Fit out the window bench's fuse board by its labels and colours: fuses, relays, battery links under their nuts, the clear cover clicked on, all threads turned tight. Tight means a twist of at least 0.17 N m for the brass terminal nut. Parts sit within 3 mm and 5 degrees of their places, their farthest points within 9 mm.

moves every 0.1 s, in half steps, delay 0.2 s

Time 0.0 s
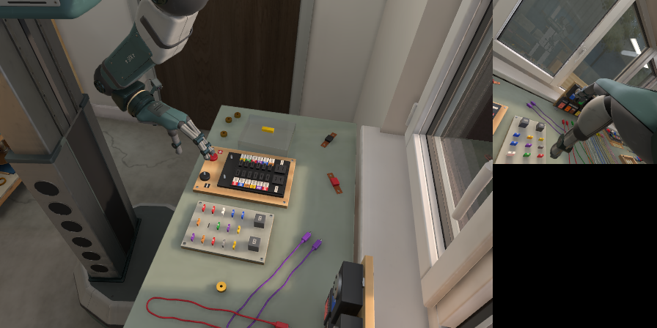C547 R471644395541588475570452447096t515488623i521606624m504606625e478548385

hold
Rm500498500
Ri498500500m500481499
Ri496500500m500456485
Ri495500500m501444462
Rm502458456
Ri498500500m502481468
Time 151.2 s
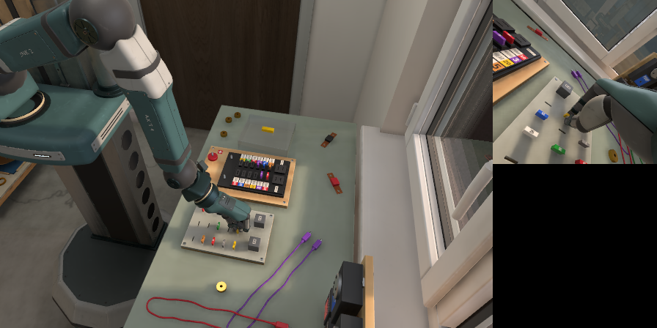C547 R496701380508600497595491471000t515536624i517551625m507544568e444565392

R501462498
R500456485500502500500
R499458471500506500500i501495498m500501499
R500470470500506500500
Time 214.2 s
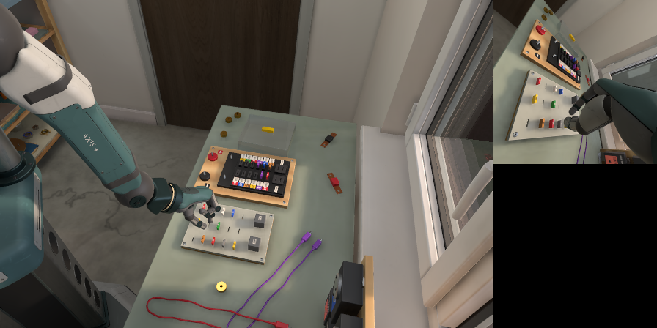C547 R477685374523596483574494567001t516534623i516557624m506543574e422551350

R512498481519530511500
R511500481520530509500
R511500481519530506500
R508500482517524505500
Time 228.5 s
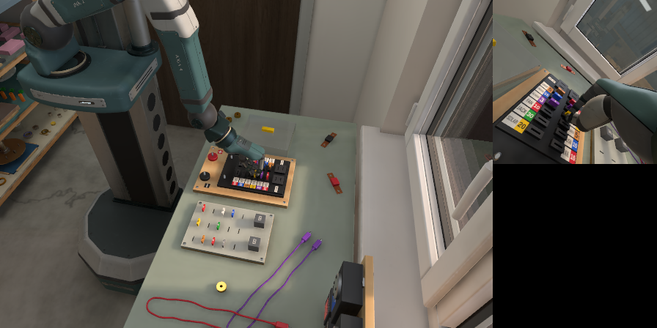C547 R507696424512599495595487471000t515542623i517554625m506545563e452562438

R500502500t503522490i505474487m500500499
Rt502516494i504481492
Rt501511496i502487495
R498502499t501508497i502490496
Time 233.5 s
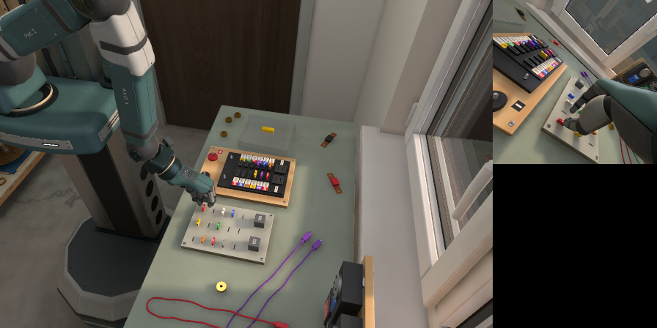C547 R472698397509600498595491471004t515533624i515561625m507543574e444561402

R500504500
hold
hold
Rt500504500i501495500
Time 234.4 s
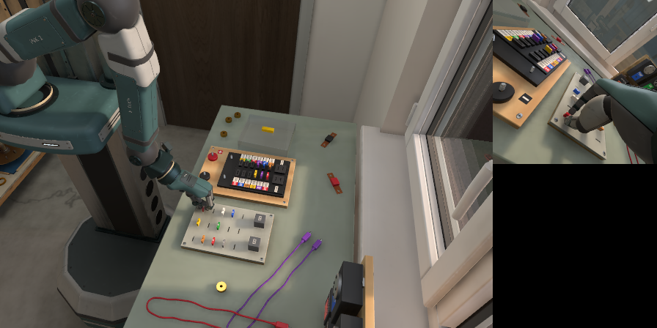C547 R471701397509600498595491471000t515537624i516556626m507543574e445563401

Ri501497499
Rt500506498i501494497m500500498
Rt501509497i501490496m500500497
Rt501510496i501493496m500500497
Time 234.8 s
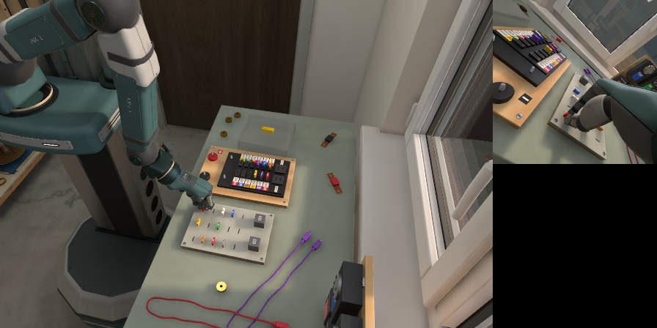C547 R471701397509600498595491471000t515537625i517553626m507543574e445563401

Rt501511496i501494497m500500497
Rm500500497
Rt501508497m500500497
hold
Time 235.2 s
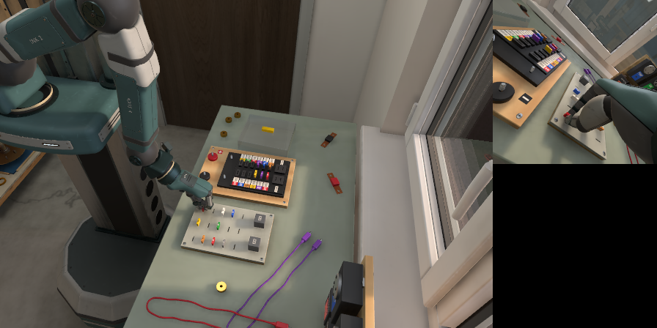C547 R471701397509600498595491471000t515538624i516554626m507543570e445563401

Rt501507498i502491496m500500497
hold
hold
R500492500m500500497
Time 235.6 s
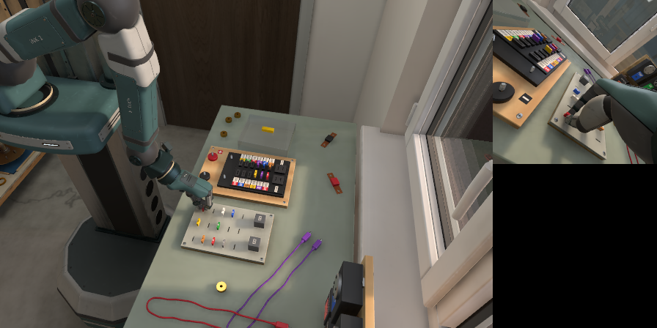C547 R471701397509600498595491471000t515538624i517553625m507544567e445563401

R500480500
R505460498
R514446493m500501499
R544458475500502500500
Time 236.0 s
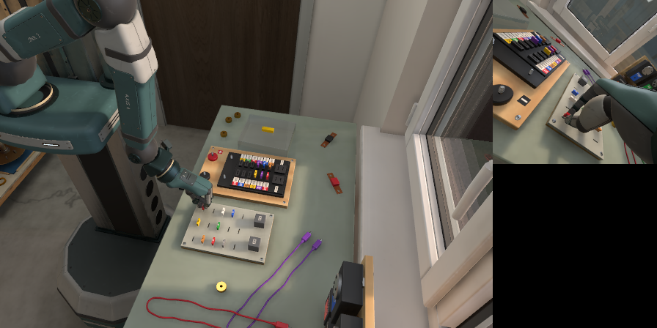C547 R471698397509600498595491471000t515538624i517553625m507544564e444561402

R573478458500504500500
R587490451500506500500
R582492453
R559494465500504500500
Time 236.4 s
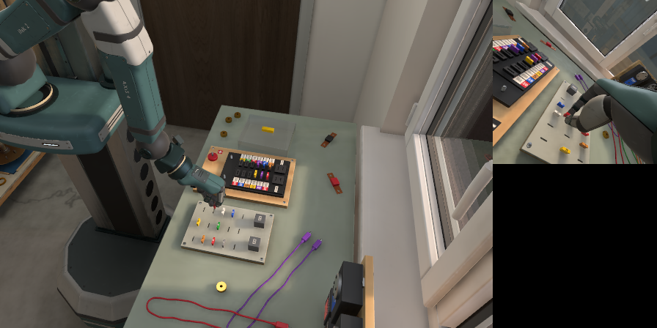C547 R483690391509600497595491469000t515538624i517553625m507545563e439553402

R536496477
R518498488t502508497i501492497
hold
hold
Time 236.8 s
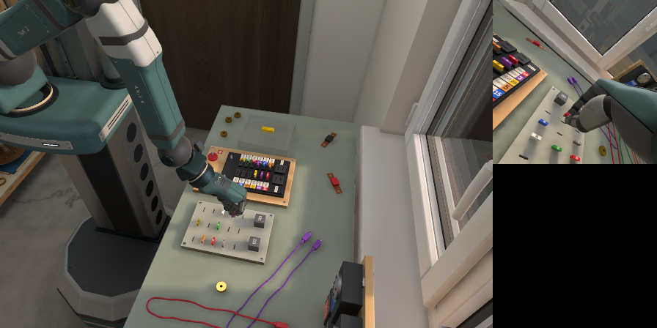C547 R494689384508600498594492467000t515538624i517553625m507545563e439554400

R498500499
B499500500
B492500500
B480500500
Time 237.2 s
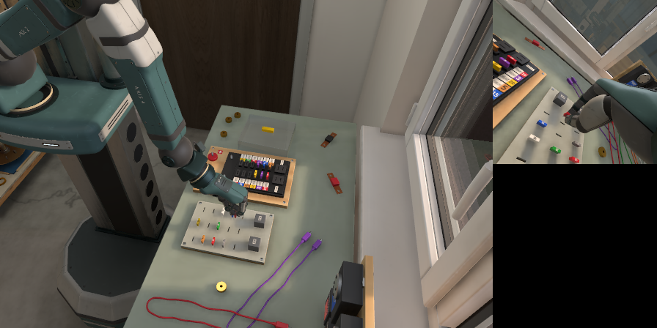C547 R494689384508600497594491467000t516538623i517554625m507545563e439555400

B466500500
B454500500
B445500500
B440500500
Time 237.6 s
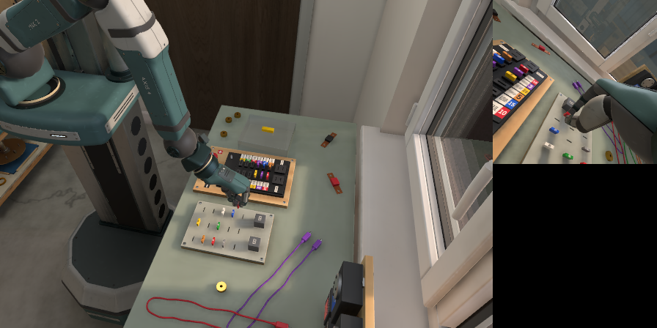C547 R497690394508600497594491467000t516538623i517554625m507545563e441555407

B439500500
B441500500
B448500500
B458500500
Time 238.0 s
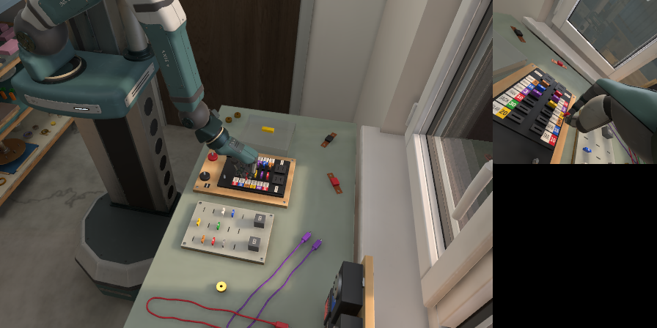C547 R502689419508600497594491467000t516538623i517554625m507545563e446555431

B470500500
B485500500
hold
hold
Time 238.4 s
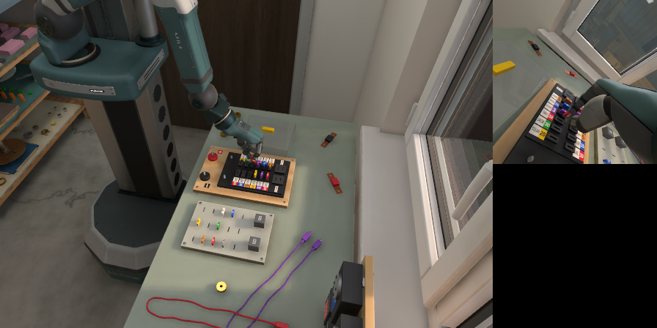C547 R506689435508600497594491467000t516538623i517554625m507545563e450555450

hold
hold
hold
hold
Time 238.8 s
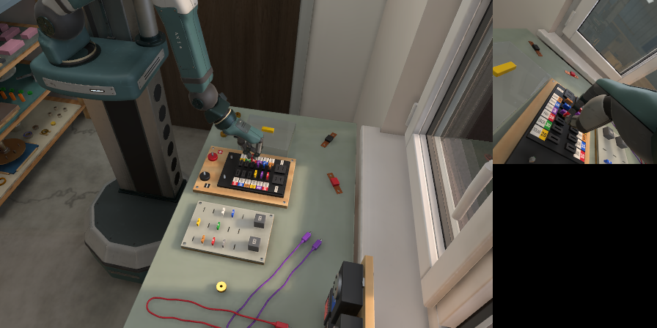C547 R506689435508600497594491467000t516538623i517554625m507545563e450555451

R500508500
R500516500499500497500
R499518497
R499516497
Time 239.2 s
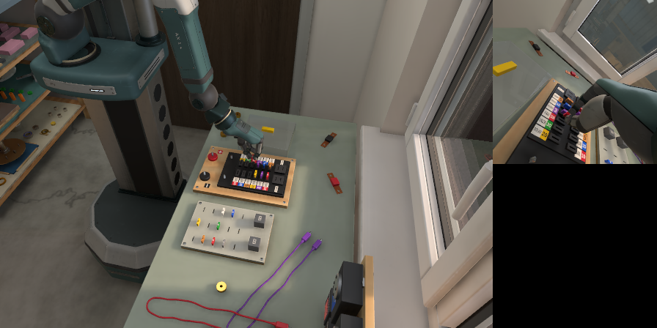C547 R506691435509600497594491467000t516538623i517554625m507545563e451555451

R498510499
Rt503508498
hold
hold
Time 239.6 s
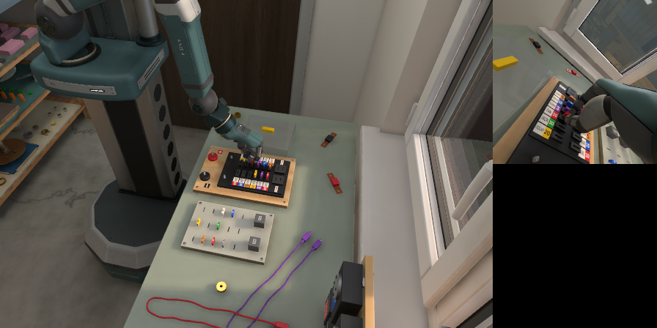C547 R506693435509599497594490467000t516538623i517554625m507545563e453558450

R500504500
R499506502
R499506502
hold
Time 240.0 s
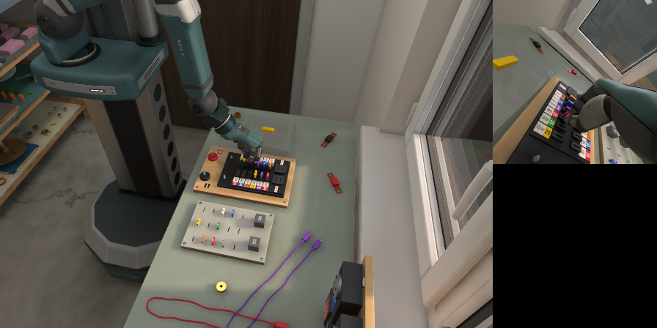C547 R506694435509599497594490467000t517538624i517554625m507545563e453558450

hold
hold
R498506499t502514495i502486495
R497510501t503520491i504480491
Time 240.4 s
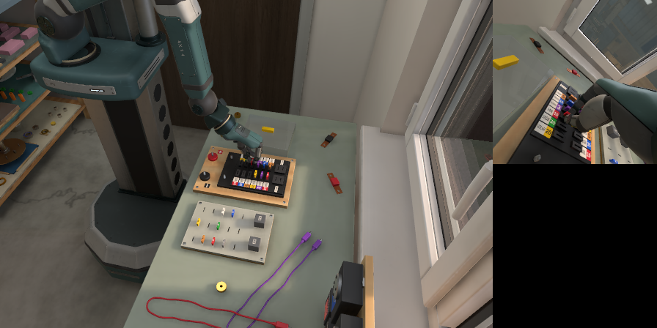C547 R506694435510599497594490467000t517538624i517554625m507545563e453559450

Rt503521491i504479490
R497508501
hold
hold
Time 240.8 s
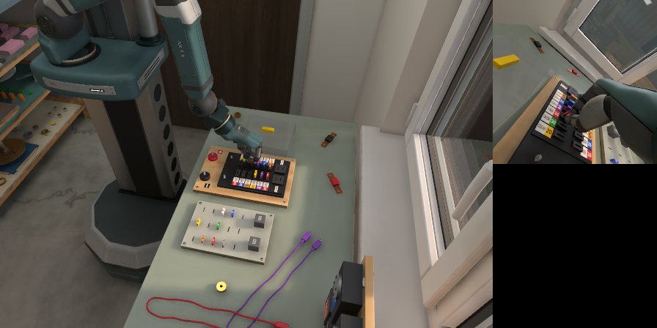C547 R505694435510599497594490467000t516540623i516553625m507545563e453559450

R496510500t504529485i506470483
R496512500t505532483i507467480
R496514500t505532482i507466479
R493516501i507466479
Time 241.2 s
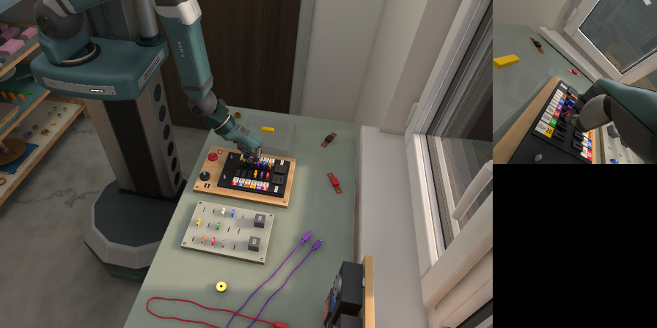C547 R505695435510599497594489467000t516540623i516553625m507545563e453559450

R493518501
R493518501t505531483
R492520503
R492520503
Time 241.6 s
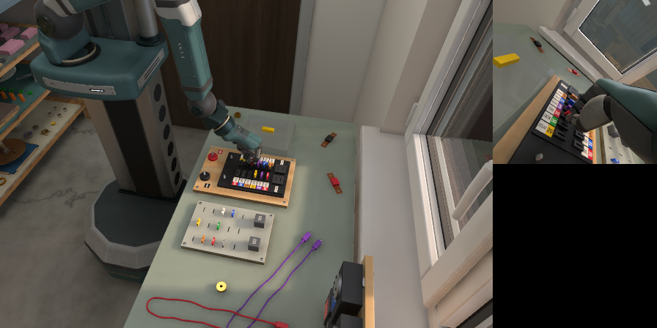C547 R505695435511599496594489467000t516541623i517554625m507545563e454560449

hold
hold
hold
R496508500t504528485i507467481
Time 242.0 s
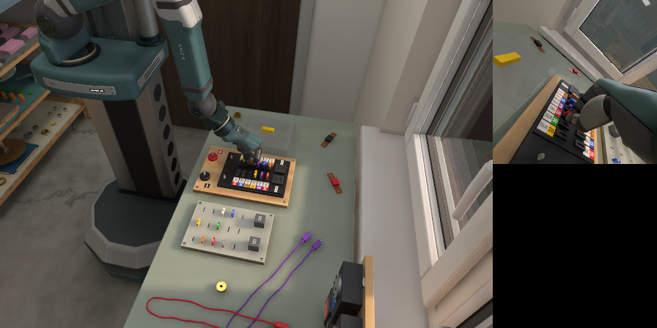C547 R505696435511599496594489467000t516541622i517554625m507545563e454561449

R498502499t503522490i505473486m500501499
R500502500t502515494i504480491
Rt501509497i503486495
Rt501507498i502489496
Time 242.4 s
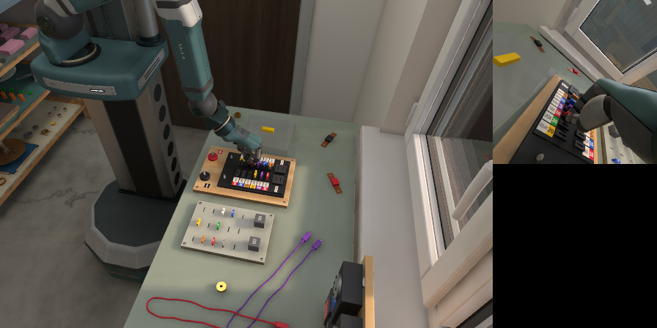C547 R505696435510599497594490467000t516541623i516554625m507545562e454560449

R500502500t500505498i501491497
R502500501t500504499i500493498m500500501
R502496501t500503499i500495498m500499501
R502492501t501503500i501496499m500499502
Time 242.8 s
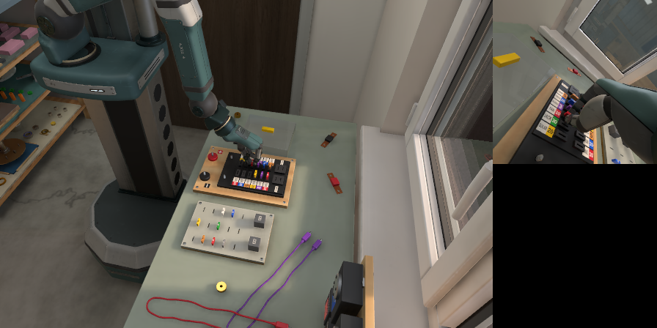C547 R506696435510599497594490467000t515539623i516554625m507546562e454560449

R500492500t501503500m500499503
R500492500t501503499i501497499m500499503
Ri500497499m500499503
Rt500502499m500500503
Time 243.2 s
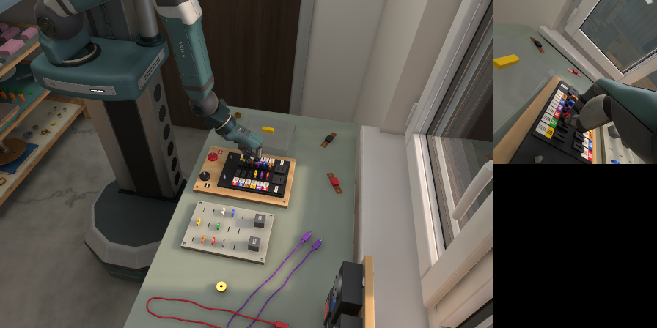C547 R506695435509600497594490467000t515538624i517554626m507544565e453559450

Ri500498499
R500498500m500500501
R498490499t500501500i500499500m500500499
R497482501t500499500i500501500
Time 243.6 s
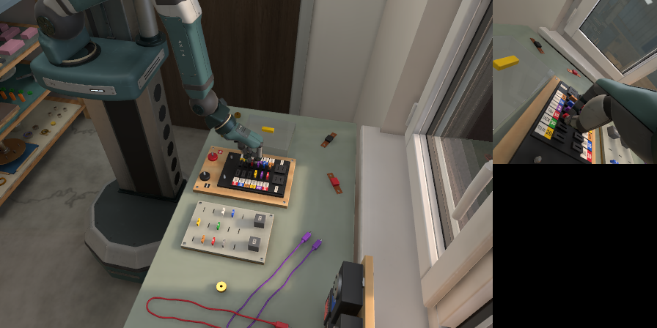C547 R506694435509600497594490467000t515537624i516554625m507544568e453559450

R497478501501500503500t500496500i499505500
R497478501t500495500i499508500m500499503
R500486500m500501503
Rm499501504
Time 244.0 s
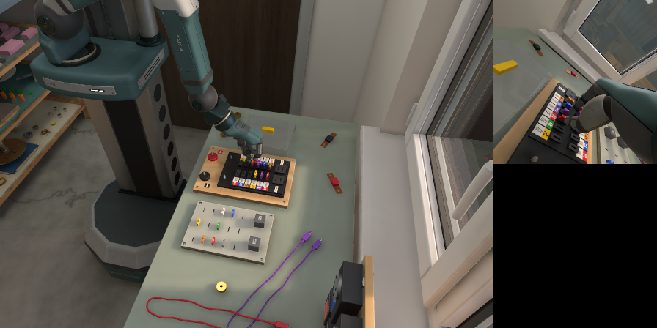C547 R506690435509600497594491467001t515535624i516557625m507544568e451555451

Rt500499500m499500502
Rm500500502
Rm500500502 B501500500
Rm500500502 B506500500
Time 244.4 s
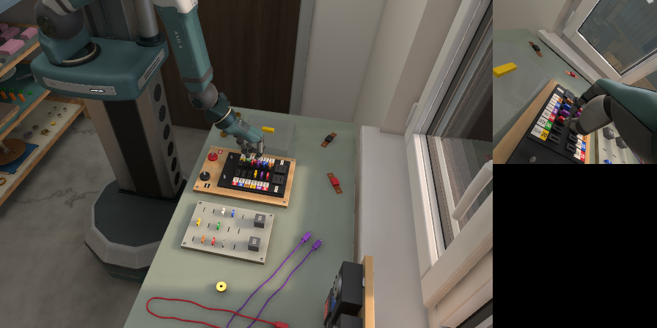C547 R506689435508600497594491467005t515533624i515561625m506544571e450554451

B516500500
B529500500
Rm500499501 B540500500
B549500500
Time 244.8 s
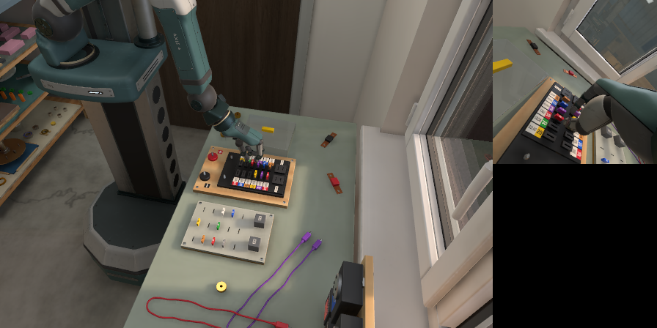C547 R505689431508600497594491467005t515533624i515561625m506544573e450554448

Rm500500501 B557500501
B562500501
B565500501
B566500500
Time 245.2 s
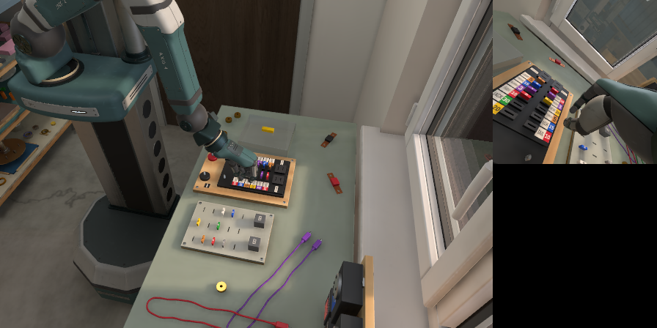C547 R500689410508600497594491467004t515533624i515561625m506543574e445554428

B565500500
B561500500
B555500500
B547500500
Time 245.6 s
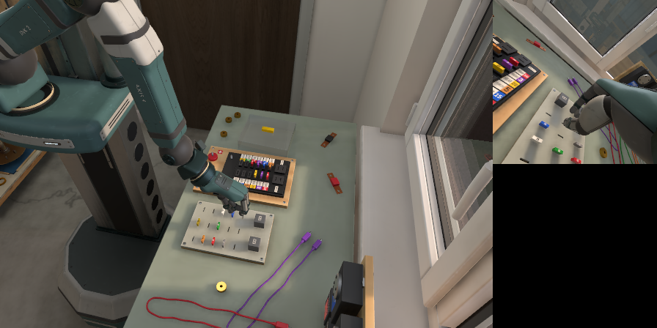C547 R494689382508600497594491467005t515533624i515561625m506544574e439554401

B537500500
B525500500
B513500500
R499498502
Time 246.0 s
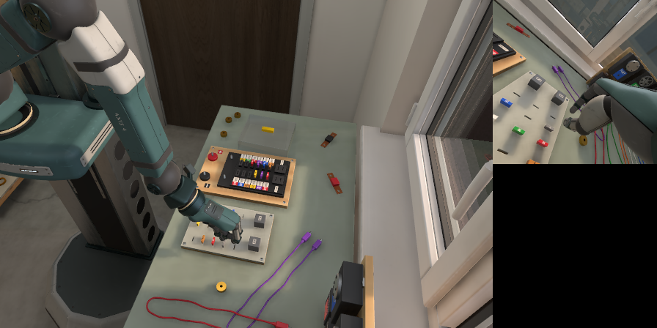C547 R490689364508600498594491467005t515533624i515561625m506544574e435554381

hold
hold
hold
R491502505
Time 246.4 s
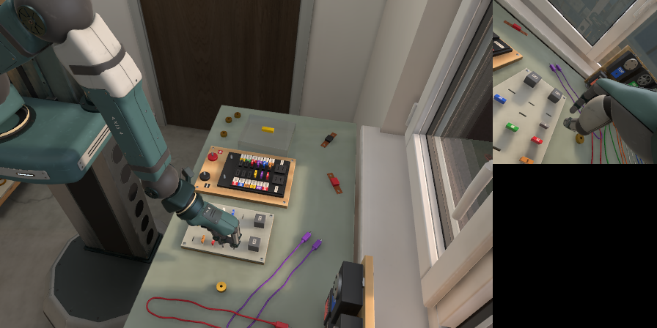C547 R489689362508600497594491467005t515533624i515561625m506544574e434554377

R479504513500498500500
R461508524
R446512533500496500500
R439518539500496500500
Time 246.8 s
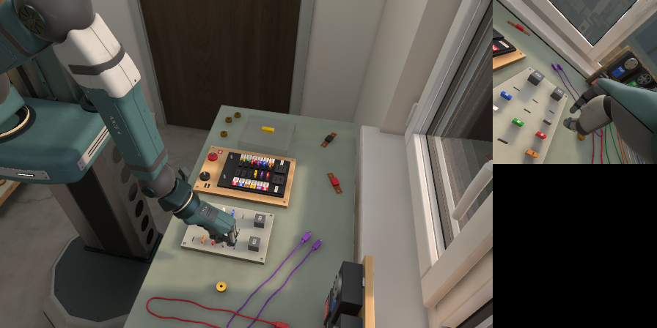C547 R486690364508600497594491468005t515533624i515561625m506544574e434554378

R439524539500496500500
R460534526
R482540512500498500500
R497534503
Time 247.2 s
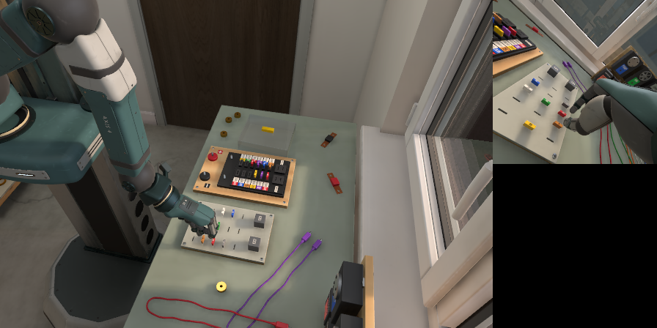C547 R474694372509600498595491470005t515533624i515561625m506544574e436555379

R499522502
R499510502
hold
hold
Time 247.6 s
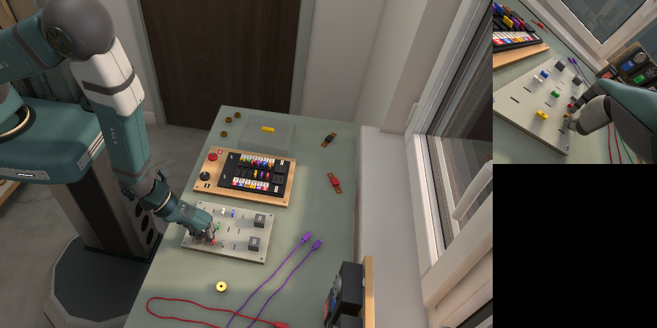C547 R473700373509600498595491471005t515533624i515561625m506544574e439562379

hold
R501500498t500504500i501495500
hold
Ri501495500
R498500499t500503500i500495500
Rt500503500i500495500
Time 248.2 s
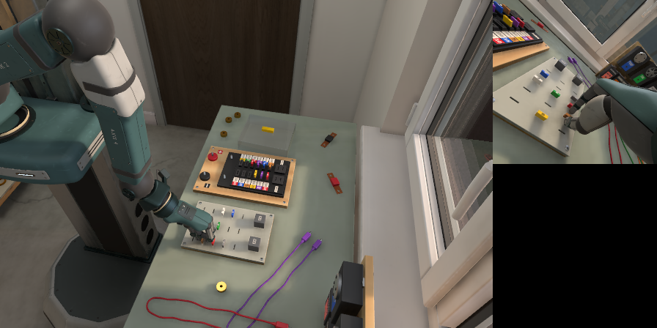C547 R473701372509600498595491471001t515535624i516558626m506544574e440562379

Ri501495500
Rt500501500i501497499
Rt500505498i501493497m500500498
Rt501509497i501490496m500500497
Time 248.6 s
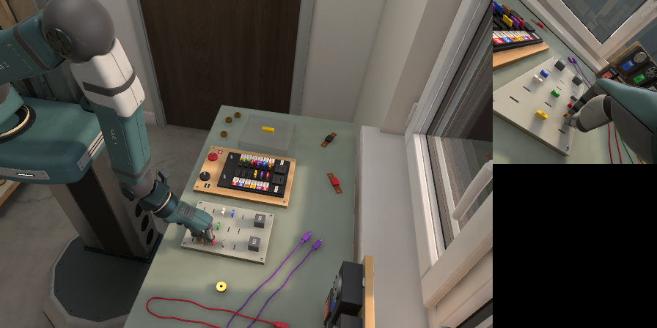C547 R473701372509600497595491471000t515537624i516555626m506544574e440562379

Rt501511496i501493496m500500497
R500500500i501495497m500500497
R500494500i501494497m500500497
R503486499t501509497m500500497
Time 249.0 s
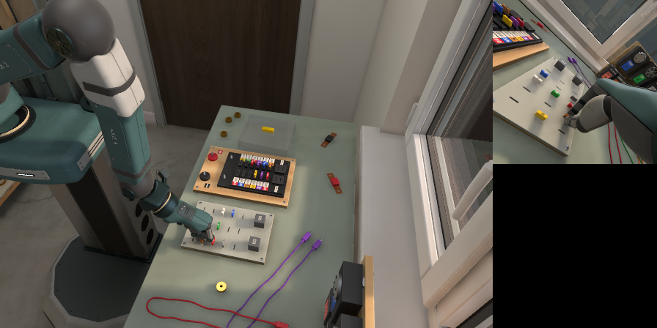C547 R473700372509600497595491471000t515536624i517551626m506544572e440562379

R503470499
R506458496t501507498i501491497m500500497
R525458483500502500500
R548468466502506501500
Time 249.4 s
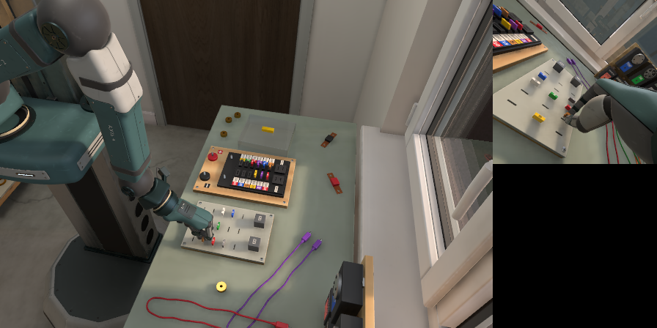C547 R474697372509600497595491471000t515539623i516554626m506544569e438559379

R560480457502506501500m500500497
R560488457500504500500
R546494465500504500500
R528496477m500501498
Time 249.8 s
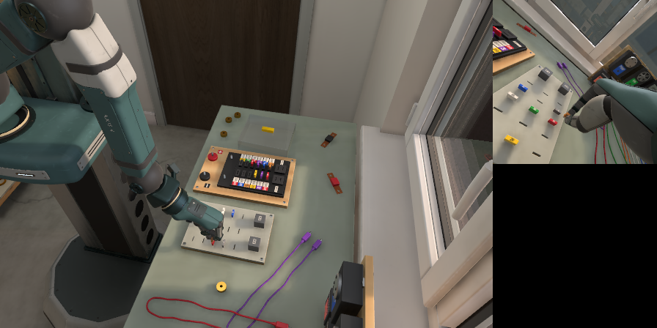C547 R482690366508600498594491468000t515538624i516553626m506544566e434554378

R511498490
R503498497
hold
hold
